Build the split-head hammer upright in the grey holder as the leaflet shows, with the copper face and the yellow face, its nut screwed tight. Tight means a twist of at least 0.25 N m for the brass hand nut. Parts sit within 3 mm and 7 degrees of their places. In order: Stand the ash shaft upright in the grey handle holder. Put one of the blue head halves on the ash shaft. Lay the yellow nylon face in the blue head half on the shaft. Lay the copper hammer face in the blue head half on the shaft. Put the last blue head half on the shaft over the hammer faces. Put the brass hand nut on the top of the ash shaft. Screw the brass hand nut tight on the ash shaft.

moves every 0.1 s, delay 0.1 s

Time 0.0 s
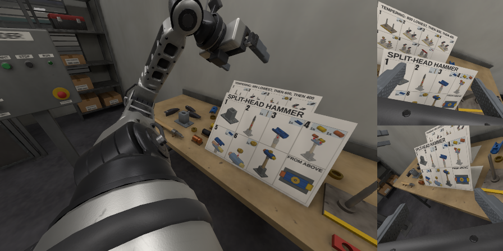C533 R585537242492537592594534495110e581574148 L543512353579547539556471422110e460543352 E566533

hold
B504500504
B514500515
B528501530
L501501502 B541502544
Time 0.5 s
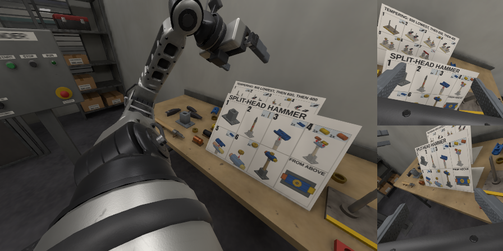C533 R586537242492537592594533494110e579574146 L543512353579546539556471422110e461544352 E566533

R501501502 B552502555
L500501501 B559503562
B563504566
R500500501 B562504567
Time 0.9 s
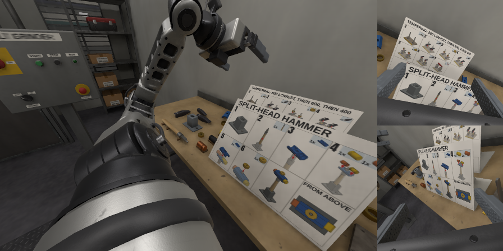C533 R585537242492537592594534495110e575574145 L543512353579547539556471422110e460544351 E566533

B559503563
B552503556
B542502545
B530501533
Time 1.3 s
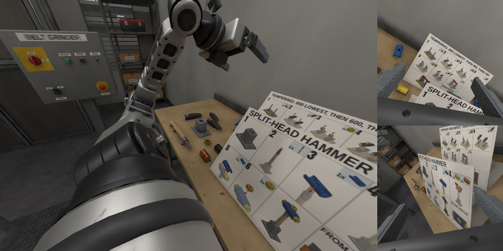C533 R585537242492537592594534495110e577574145 L543513353579547539556471422110e460544351 E566533

B516500518
L500499499
R499499498 L500499499
hold
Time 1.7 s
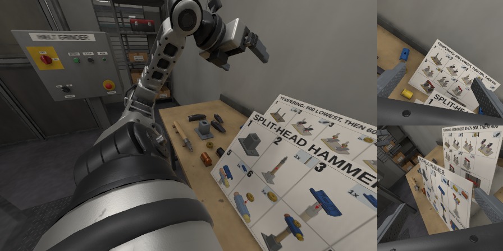C533 R585537242492537592594534495110e581574148 L543513353579547539556471422110e460544351 E566533

hold
hold
hold
L503508503497496503500
L507518507493491506500
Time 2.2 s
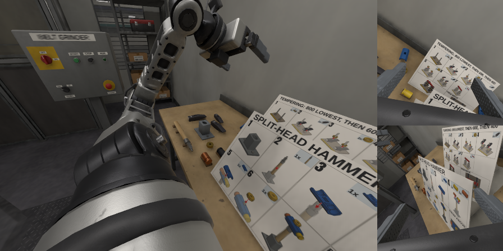C533 R585537242492537592594534495110e581574148 L543512353579547539556471422110e460543352 E566533

L508528511490486509500
L506535513489483510460
L501542515490480511460
L496547515491479511460
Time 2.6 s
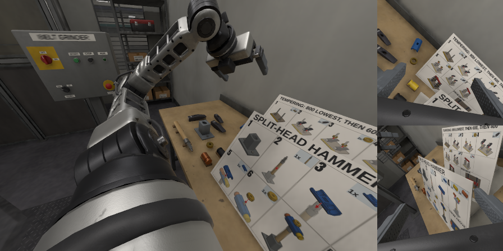C533 R585537242492537592594534495110e581574148 L546523358565561546572469438103e454531350 E566533

L489550515492478510480
L484551515494478510500
L479550514496479509500
L475549513498480509500
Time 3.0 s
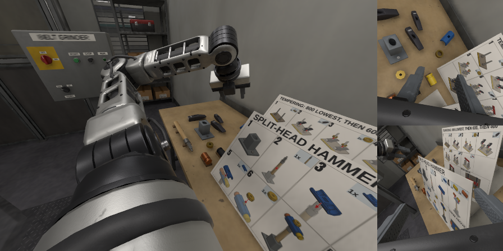C533 R585537242492537592594534495110e581574148 L542544364538575554592477468052e453520348 E566533

L471548512499480508500e501512503
L468546511500481507500e498502499
L465543509502482507500e496492497
L462541509503482507500
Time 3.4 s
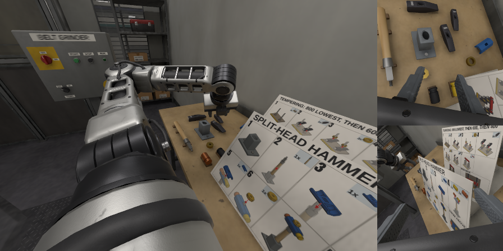C533 R585537242492537592594534495110e580574148 L531565369512579560599487497052e453523349 E566533

L461540508503483507500
L460539507504484506500
L460535506505486505500
L463531505505488505500
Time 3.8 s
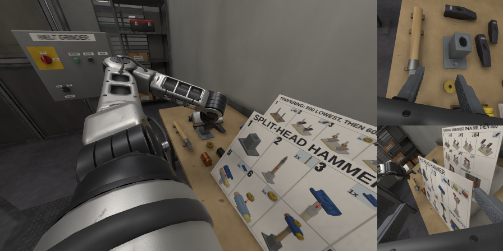C533 R585537242492537592594534495110e581574148 L514582373489576564598496522052e453519348 E566533

L471523503503490504500
L480516502502493503500
L490508501
hold
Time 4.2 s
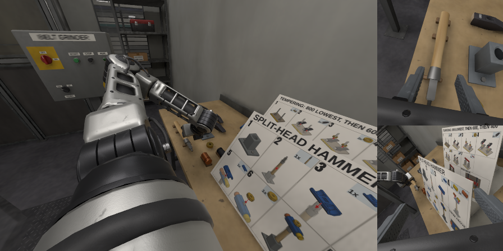C533 R585537242492537592594534495110e581574148 L502593375475571566594500535052e453518348 E566533

L500500500500500500500
hold
L499501501
L496508509501500497500
L493517519502500494500
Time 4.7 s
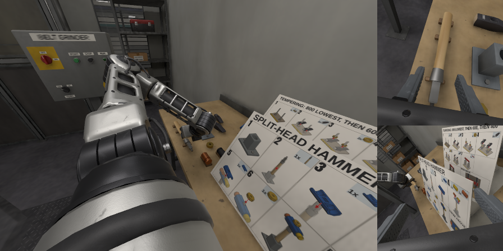C533 R585537242492537592594534495110e581574148 L501594375475571566593500536052e453518348 E566533

L490524526503500493500
L489526527503500493500
L490524523502500495500
L493520518501500497500
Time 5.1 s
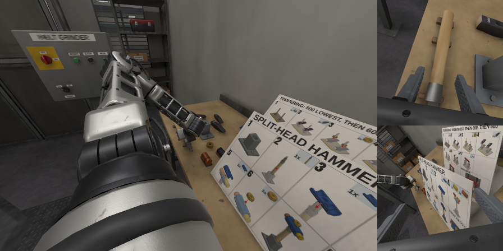C533 R585537242492537592594534495110e581574148 L496604386481570569593489536052e453517348 E566533

L495517515
L495514512
L497509506
L499503502
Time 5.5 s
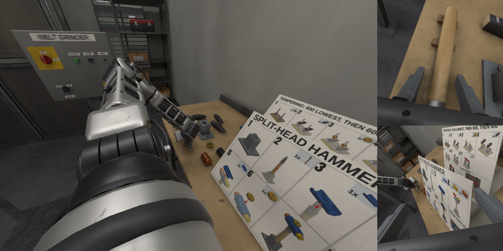C533 R585537242492537592594534495110e581574148 L494611392482570569592488536052e453521349 E566533

hold
L500499500500500500460
L501500500500500500460
L501500500500500500462
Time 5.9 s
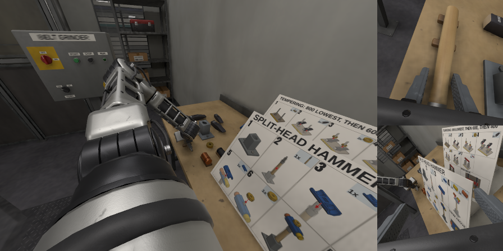C533 R585537242492537592594534495110e581574148 L494611392483570569592487536025e453521349 E566533

hold
hold
hold
L500487500
L500472500500500499500
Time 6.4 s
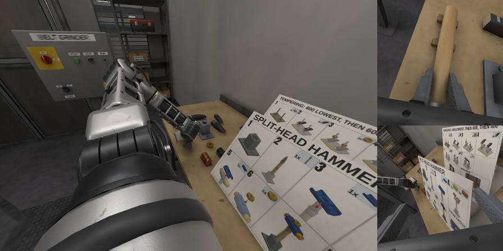C533 R585537242492537592594534495110e581574148 L494611392483570569593488536025e453521349 E566533

L501456501500498497500
L503451501500495494500
L506458503500489489500
L509471505499484483500
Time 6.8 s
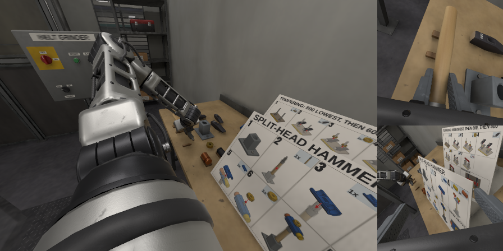C533 R585537242492537592594534495110e581574148 L495593392484572568589481541025e452507344 E566533

L511479506499482480500
L511479506499482480500
L511479505498483480500
L511480506498483479500
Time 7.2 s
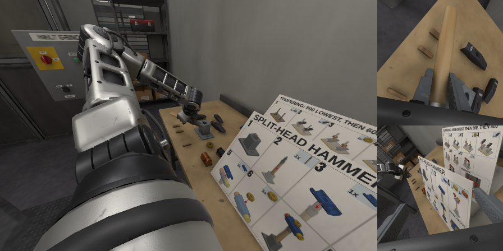C533 R585537242492537592594534495110e581574148 L500584394488578562567460563025e448503340 E566533

L511480506498484479500
L512480505497484479500
L512479505496484479500
L512480505496484479500
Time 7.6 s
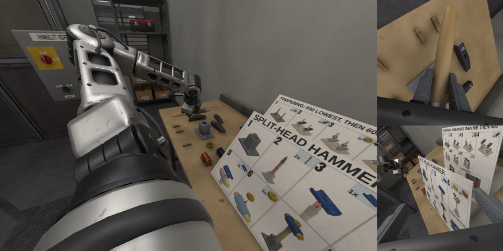C533 R585537242492537592594534495110e581574148 L505575397499583556535448578025e444503338 E566533

L512480506496485479500
L512480506495486478500
L512479505494486478500
L512479505494486478500
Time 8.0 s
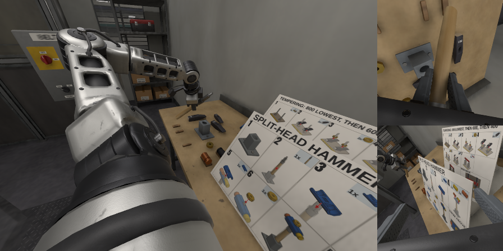C533 R585537242492537592594534495110e581574148 L510567399515585551499449586025e441505336 E566533

L513479505493486478500
L513479506493487478500
L513478506493488478500
L513478505492488478500
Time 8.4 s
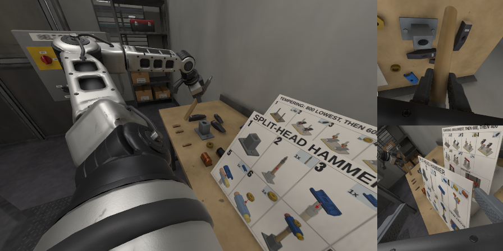C533 R585537242492537592594534495110e581574148 L515558401532582546467464587025e438508336 E566533

L513478505491489477500
L513480505491490478500
L514488506493491481500
L515499507494493485500
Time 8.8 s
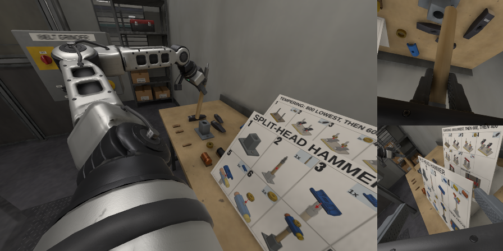C533 R585537242492537592594534495110e581574148 L521549404551575542445490583025e436511336 E566533

L514509506
L511513504499499497500
L506510501
L502503500
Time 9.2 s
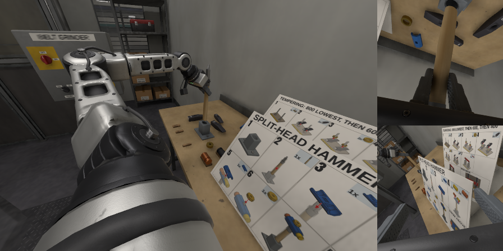C533 R585537242492537592594534495110e580574148 L526553406557571542441500581025e438515338 E566533

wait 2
L500500500
L500502500
L499504500
L499505500
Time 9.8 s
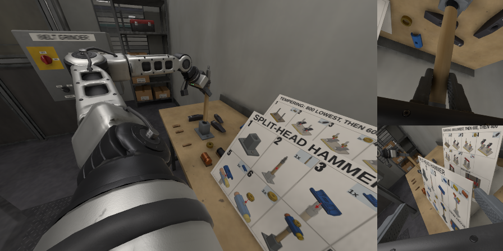C533 R585537242492537592594534495110e581574148 L527554406557571542441500581025e438515339 E566533

L500504500
L500504500
L500505499
L500505500
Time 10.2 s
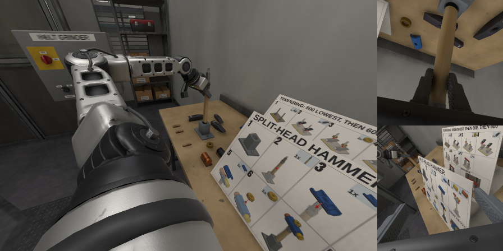C533 R585537242492537592594534495110e581574148 L526556406557571542441500581025e438515339 E566533

L500505500
L500505500
L500505500
L500505500
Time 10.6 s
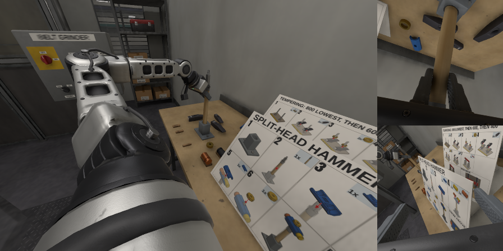C533 R585537242492537592594534495110e581574148 L526559406557571542441500581025e438515339 E566533

L500505500
L500505500
L500505500
L500505500
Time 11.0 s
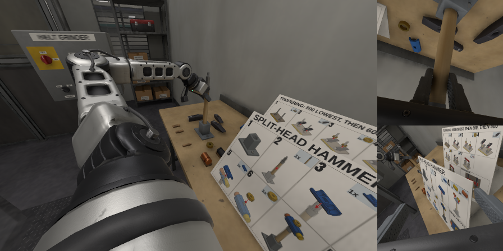C533 R585537242492537592594534495110e581574148 L526561406557571542441500581025e438516339 E566533

L500504499
L500505499
L499505500
L500505500
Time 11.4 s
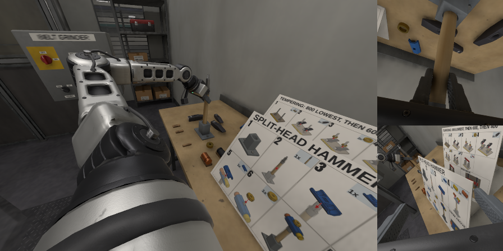C533 R585537242492537592594534495110e581574148 L527563406557571542441500581025e438516339 E566533

L500504500
L500505500
L500505500
L500505499
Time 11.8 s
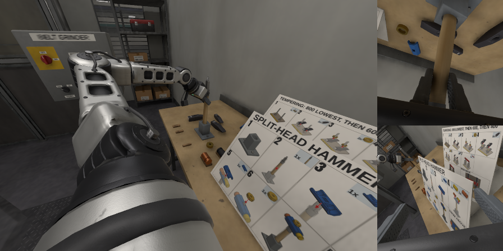C533 R585537242492537592594534495110e581574148 L527566406557571542441500581025e439516339 E566533

L499505499
L499505500
L500505500
L500505500
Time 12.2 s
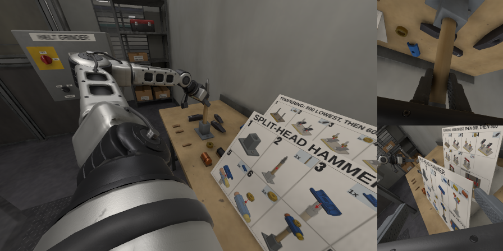C533 R585537242492537592594534495110e581574148 L526568406557570542441500581025e439516339 E566533

L500505500
L500505500
L500504500
L499504500
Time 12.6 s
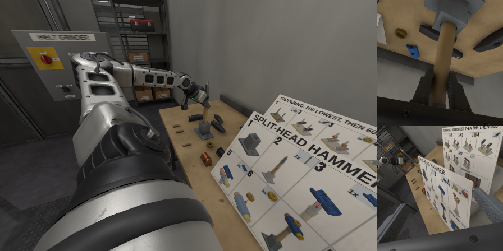C533 R585537242492537592594534495110e581574148 L527571406557571542441500581025e439517340 E566533

L499505499
L500506500
L500506500
L499505500
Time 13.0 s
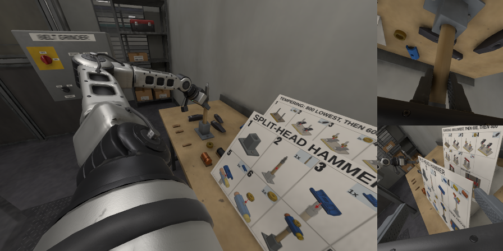C533 R585537242492537592594534495110e580574148 L527573406557570542441500581025e439517340 E566533

L499504499
hold
hold
hold
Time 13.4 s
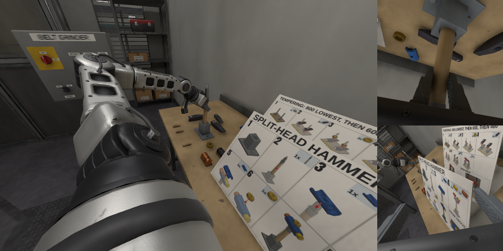C533 R585537242492537592594534495110e580574148 L526574406557570542441500581025e440517340 E566533

L500501500
L500502500
L499503500
hold
hold
L500500500500500500500
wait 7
L500500500500500500531
hold
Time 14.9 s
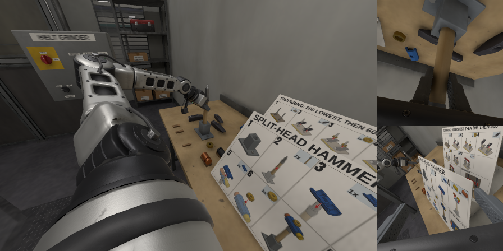C533 R585537242492537592594534495110e581574148 L527574406558570542441500581025e440517340 E566533

hold
hold
L498499498
L489496492499500501500
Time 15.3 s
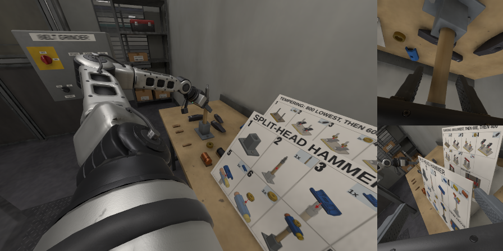C533 R585537242492537592594534495110e581574148 L527575406558570542441500581056e440517340 E566533

L480493485499499501500
L475490476496497500500
L477492471492495498500
L490502472485492497500
